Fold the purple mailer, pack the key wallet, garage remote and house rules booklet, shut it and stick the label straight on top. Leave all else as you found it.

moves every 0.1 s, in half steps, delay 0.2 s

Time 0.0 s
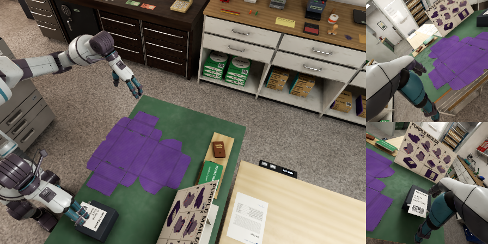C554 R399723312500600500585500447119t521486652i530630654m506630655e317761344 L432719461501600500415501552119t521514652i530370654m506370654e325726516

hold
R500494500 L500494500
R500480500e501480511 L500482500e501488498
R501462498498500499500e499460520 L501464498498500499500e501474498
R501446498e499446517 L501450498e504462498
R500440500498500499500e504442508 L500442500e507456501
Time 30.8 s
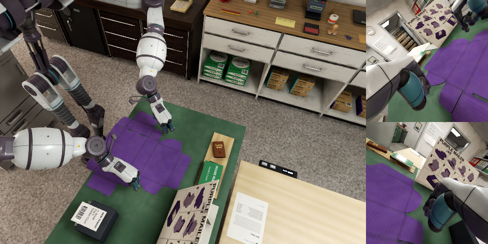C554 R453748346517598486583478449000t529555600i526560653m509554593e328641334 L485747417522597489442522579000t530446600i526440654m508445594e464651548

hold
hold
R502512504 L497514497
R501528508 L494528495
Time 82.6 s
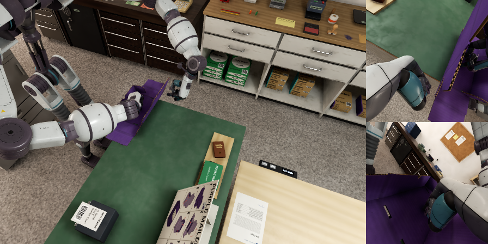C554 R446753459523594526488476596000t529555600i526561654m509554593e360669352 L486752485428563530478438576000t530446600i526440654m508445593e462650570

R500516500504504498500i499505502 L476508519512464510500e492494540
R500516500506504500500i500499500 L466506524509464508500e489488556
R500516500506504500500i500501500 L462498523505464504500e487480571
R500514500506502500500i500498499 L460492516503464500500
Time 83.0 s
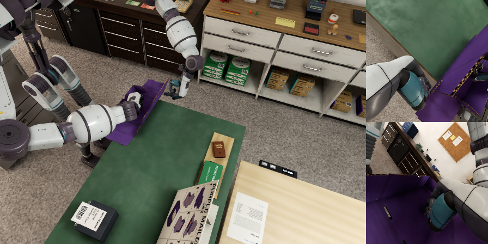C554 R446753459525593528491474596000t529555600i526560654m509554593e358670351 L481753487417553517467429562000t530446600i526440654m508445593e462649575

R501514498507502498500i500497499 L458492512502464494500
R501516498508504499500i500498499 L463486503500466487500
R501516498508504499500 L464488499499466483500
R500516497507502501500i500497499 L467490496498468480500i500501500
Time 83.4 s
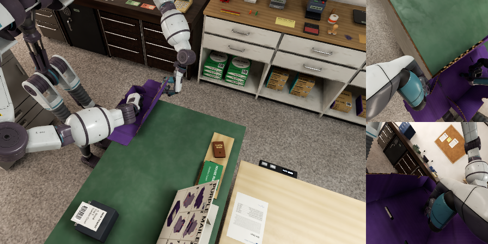C554 R446753459526591532492469595000t529555600i526559653m509554593e355673351 L473752490415553496452427549000t530446600i526440654m508445593e459643590

R501514498507502501500i500498499 L471492494500468479500e480472548
R500514500507502501500i500497499 L475494489498470477500e481484544
R500514500507502501500i501495498 L478496489498470477500e484488534
R501514498506502502500i500497499 L476496488498470477500e489486522
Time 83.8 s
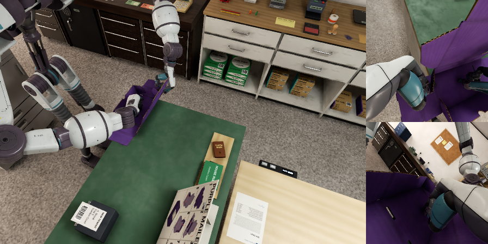C554 R446753459526589538494463593000t529555600i526559653m509554593e352677351 L467750489427564477432435536000t530446600i526440654m508445593e455635601

R501514498504502501500i501496498 L480494483499472476500i500502499e489504522
R500514500504502501500i501495498 L480498483501472477500e485534527
R500514500504502501500i501494498 L485502484501470477500i500502499
R500514500504500501500 L490498481501470474500i500502499
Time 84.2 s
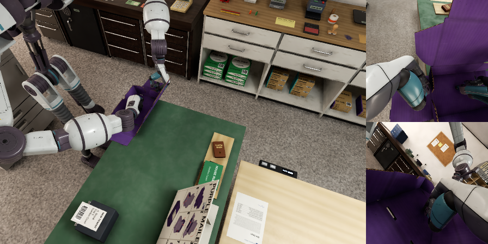C554 R446753459526587541495458591000t529555600i526558653m509554593e350680352 L463749486442573464419446522000t530446600i526440654m508445593e452633607

R500514500504500501500i501492497 L490500481501470474500i500501500
R500514500504502501500i501494497e499506504 L490502478501470474500
Ri501495498e499504504 L491504474504470474500i500501500
R500514497502500501500i501495497 L497506466504470474500i500499500
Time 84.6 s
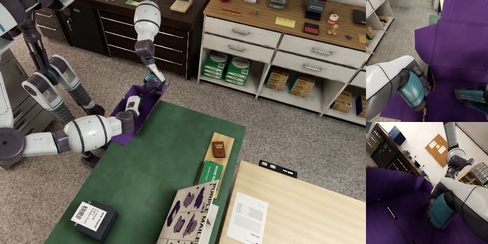C554 R446754459526585545496454589000t529555600i526557653m509554593e348682352 L460749482466582454407463502000t530446600i526443653m508445593e449644610

R500514497503500503500i501495498 L505514454504470477500
R501514498503502503500 L513518448505470478500i500499500e528554414
R500514500i501495498 L514514462504480485500i499498501
Ri501493497 L509508484
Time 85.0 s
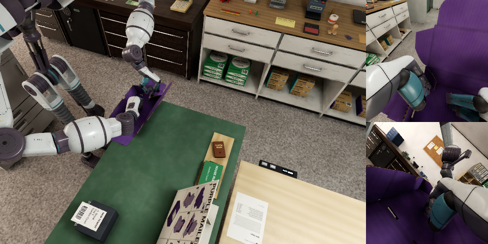C554 R446754459526584547497452588000t529555600i526558653m509554593e348683353 L460749477488586451404477484000t530446600i526441653m508445593e451654602

hold
hold
Ri502491496
Ri502491496 Li500499500
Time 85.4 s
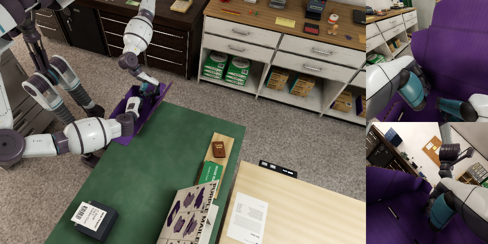C554 R446754459526584548498451587000t529555600i526558653m509554593e347684353 L462751470500587452405485473000t530446600i526440654m508445593e454658594

Ri502491496
Ri501490495 L502500501
R498514499499500502500i501489495 L494496519500500506500
Ri502489495 L489490541502500513500i499498501
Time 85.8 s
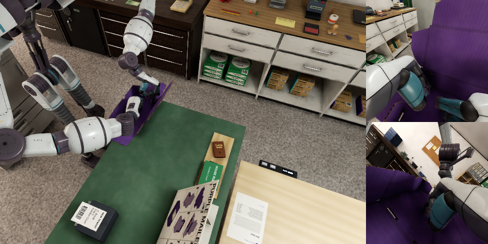C554 R446753459526584548498451587000t529555600i527557653m509554593e348684353 L462751471500588452405485473000t530446600i526441653m508445593e454658594

R498514499499500502500 L494490553500502516500e481468560
Ri502487494 L504492554496506517500e476464569
Ri502487494 L513498550493508518500i500501500e472466570
R496516499499500502500i501486493 L519498545491508516500
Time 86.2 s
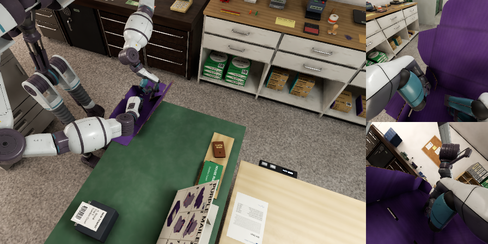C554 R446753459525584548498450587000t529555600i527557652m509554593e348684353 L460749477494588452406479473000t530446600i526440654m508445593e451655601

Ri500486493 L527482536491508513500
Ri503486493 L529468525492508512500
L524472512495504509500
hold
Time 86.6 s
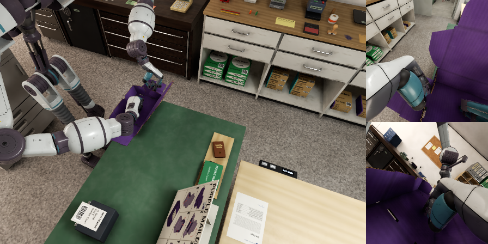C554 R445753459525584549498450587000t529555600i527554651m509554593e347684353 L462748487482584448408468480000t530446600i526440654m508445593e446649615

hold
hold
hold
hold
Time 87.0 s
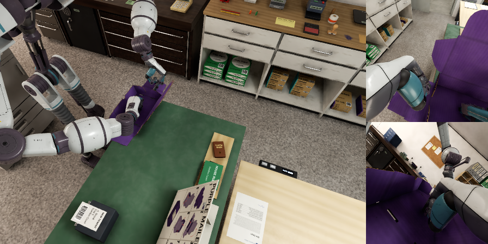C554 R445753459525584549498450587000t529555600i527554651m509554593e348684353 L465744489478582446409464482000t530446600i526440654m508445593e444645618

L504502498
Ri503487494 L505502497
hold
hold
Ri502490495
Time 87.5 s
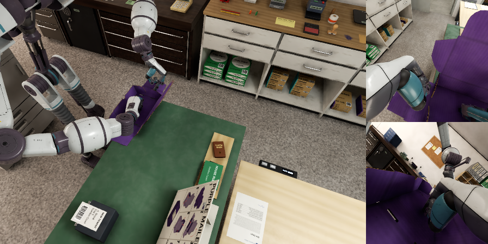C554 R445753459525584549498450587000t529554600i527554651m509554593e348684353 L465744488478582446409464482000t530446600i526440654m508445593e444645618

Ri502491495
hold
Ri501492496 Le491518508
R500516497499500502500i501489495 Le483536514
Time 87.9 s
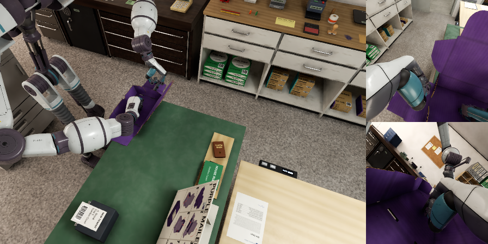C554 R446753459525584548498450587000t529554600i527555652m509554593e347684353 L465744488478582446408464482000t530446600i526440654m508445593e444645618

Ri502487494 Le480542517
Ri503486494 Le480540514
R501514498 Le480540514
Ri502489494 Le480538512
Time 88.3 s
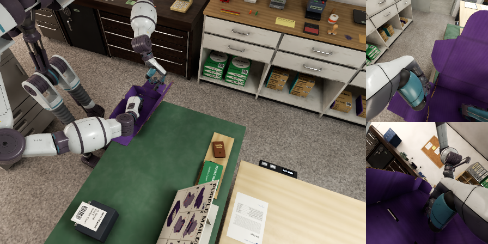C554 R445753459525584549499450587000t529555600i527555652m509554593e348684353 L465744488478582447409464482000t530446600i526440654m508445593e442651620

Ri502489494 L500504497e480540512
Le478538510
Ri500492496 Le478540510
Rt501502499i500490495 Le478538510
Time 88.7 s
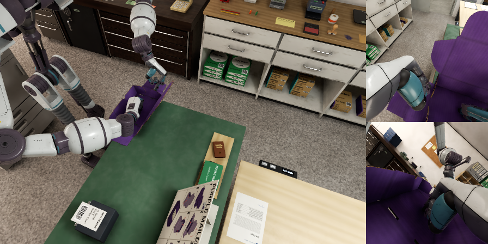C554 R446754459525584548499450587000t529552601i528555652m509554593e348684353 L466744488478582447409464482000t530446600i526440654m508445593e438659622

L500502500e478540507
Rt500501499i501493497 Le478540507
Ri500494497 Le476540506
Ri500495497 Le476540503
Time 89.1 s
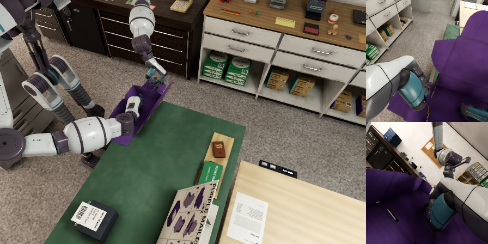C554 R445753459525584548499450587000t530554600i527555652m509554593e348684353 L465744488478582447409464482000t530446600i526440654m508445593e433667624

Le476540503
Le475542502
Le473542501
Le474540499
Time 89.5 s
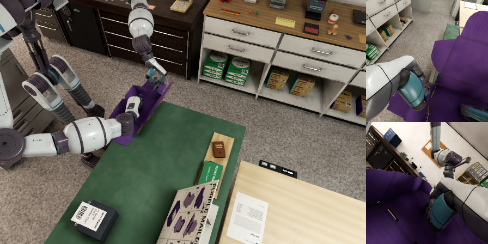C554 R445753459525584549499450587000t529554600i527556652m509554593e348684353 L465744488478582447409464482000t530446600i526440654m508445593e428675624

Le473544498
Ri501493497 Le471546497
Ri501492497 L503500497e470546495
Ri501492496 Le470546493
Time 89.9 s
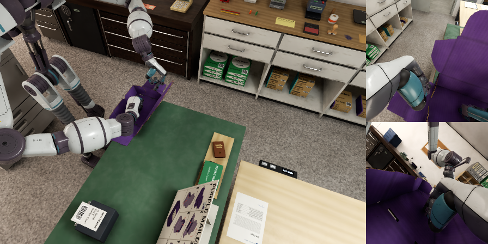C554 R445753459525584549499450587000t529554600i527556652m509554593e348684353 L465744488478582447409463482000t530446600i526440654m508445593e423684624

Ri502490495 Le475536495
Ri502489495
hold
Ri502489495
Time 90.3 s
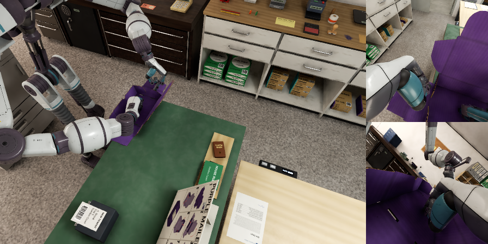C554 R445753459525584549499450587000t529554600i527555651m509554593e348684353 L465744488478582446409464482000t530446600i526440654m508445593e417692623

Ri501487494
Ri502487494
R503510497 L503500503498504499500
R501498498497498500500i502489495 L507500511496512499500
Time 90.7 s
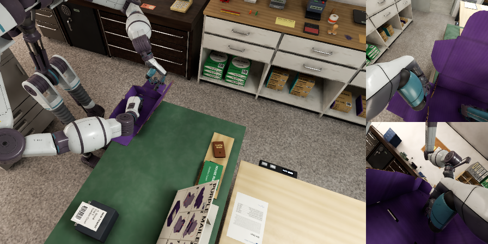C554 R445753459525584549499450587000t529554600i527554651m509554593e348684353 L465744488478582447409464482000t530446600i526440654m508445593e417693623

R503482500i502490495 L510500519492520501500
R503470500497496500500 L510498522490524499500
R500466500t501502499i499500500e509474489 L508496525487526500500
R497468497498496499500i499506503 L509498529486530501500
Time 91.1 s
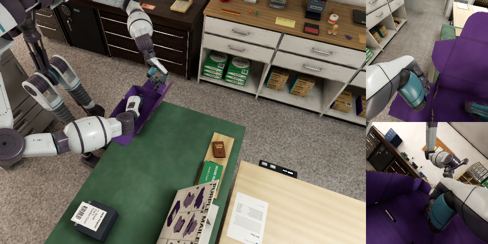C554 R446751459524584548498451587000t529553600i528550650m509554593e348683352 L467744490473580446407464493000t530446600i526440654m508445593e416690626

R497472495498496499500i499506503 L513498532486532501500
R498474493498496499500i499505502 L514496530483532501500
R496482492497498500500i499503501 L511496530480532502500
R495488490498498499500 L509500529480532502500
